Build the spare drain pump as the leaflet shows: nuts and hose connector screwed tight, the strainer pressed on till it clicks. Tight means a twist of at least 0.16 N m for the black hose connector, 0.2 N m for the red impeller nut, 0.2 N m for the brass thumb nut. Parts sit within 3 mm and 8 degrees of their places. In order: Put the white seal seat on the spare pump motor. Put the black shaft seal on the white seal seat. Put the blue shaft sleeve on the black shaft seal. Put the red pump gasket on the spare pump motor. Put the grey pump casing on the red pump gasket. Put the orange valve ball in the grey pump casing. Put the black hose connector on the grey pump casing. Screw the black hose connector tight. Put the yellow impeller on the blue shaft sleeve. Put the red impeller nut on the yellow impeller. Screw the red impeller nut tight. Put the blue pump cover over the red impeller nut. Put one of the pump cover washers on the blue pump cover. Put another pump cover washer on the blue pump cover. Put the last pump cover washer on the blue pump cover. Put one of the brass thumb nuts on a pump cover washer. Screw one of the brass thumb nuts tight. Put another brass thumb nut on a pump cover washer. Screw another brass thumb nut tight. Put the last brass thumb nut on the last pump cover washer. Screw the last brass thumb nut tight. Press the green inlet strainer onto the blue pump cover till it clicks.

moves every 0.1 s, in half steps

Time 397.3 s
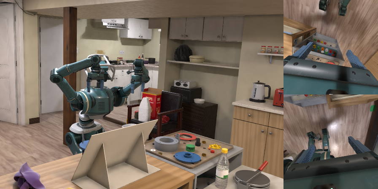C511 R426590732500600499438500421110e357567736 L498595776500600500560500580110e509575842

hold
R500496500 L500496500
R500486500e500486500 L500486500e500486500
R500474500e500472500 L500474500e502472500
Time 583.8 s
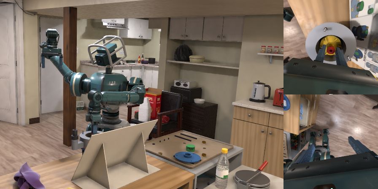C511 R358552709500600499402500521110e333529773 L444630613500600499536499407027e497582666

hold
hold
L500500500500504500500
L500500500500516500500
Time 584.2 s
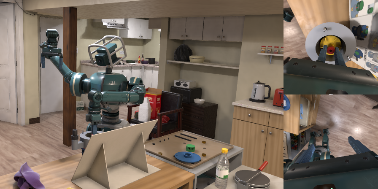C511 R358552709500600499402500521110e333529773 L444630613500600499533499406024e497582666

L500500500500528500490
L500500500500534500500
L500500500500536500500
L500500500500536500500
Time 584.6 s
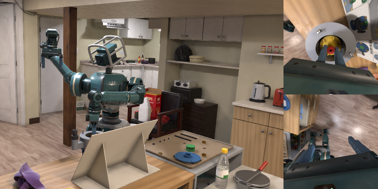C511 R358552709500600499402500521110e333529773 L444630613500600500509500400024e497582666

L500500500500536500500
L500500500500536500500
L500500500500536500500
L500500500500536500500
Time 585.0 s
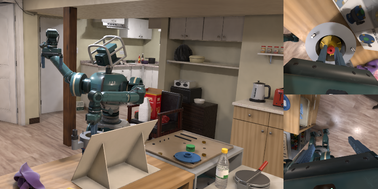C511 R358552709500600499402500521110e333529773 L444630613500600500482500402024e497582666

L500500500500536500500
L500500500500536500500
L500500500500536500500
L500500500500536500500
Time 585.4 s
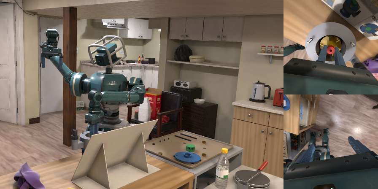C511 R358552709500600499402500521110e333529773 L444630613500600500456500410024e497582666

L500500500500536500500
L500500500500536500500
L500500500500536500500
L500500500498536500500
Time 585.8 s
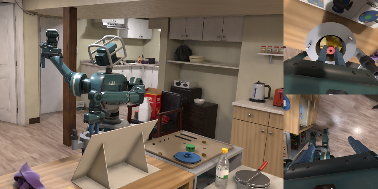C511 R358552709500600499402500521110e333529773 L444630613500600500434500425024e497582666

L500500500498536500500
L500500500500536500500
L500500500500534500500
L500500500498534500500
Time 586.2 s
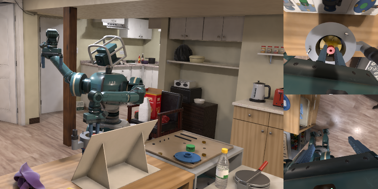C511 R358552709500600499402500521110e333529773 L444630613500600500416500445024e497582666

L500500500500536500500
L500500500500536500500
L500500500498536500500
L500500500500536500500
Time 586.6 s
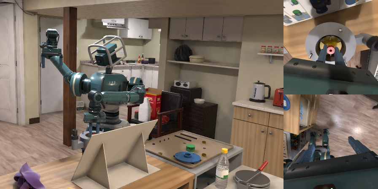C511 R358552709500600499402500521110e333529773 L444630613500600500405500470024e497582666

L500500500500536500500
L500500500498536500500
L500500500498536500500
L500500500500534500500
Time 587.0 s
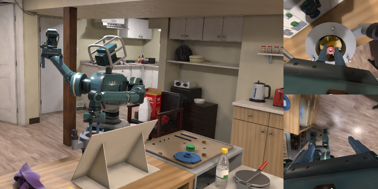C511 R358552709500600499402500521110e333529773 L444630613500600500400500496024e497582666

L500500500500540500500
L500500500498566500500
L500500500498592500500
L500500500498606500500
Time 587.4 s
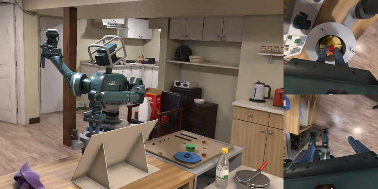C511 R358552709500600499402500521110e333529773 L444630613500600501412499548024e497582666

L500500500498608500500
L500500500498610500500
L500500500498610500500
L500500500498608500500
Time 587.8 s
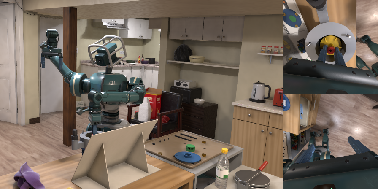C511 R358552709500600499402500521110e333529773 L444630613500600501474499597024e497582666

L500500500498610500500
L500500500498610500500
L500500500498608501500
L500500500498608501500
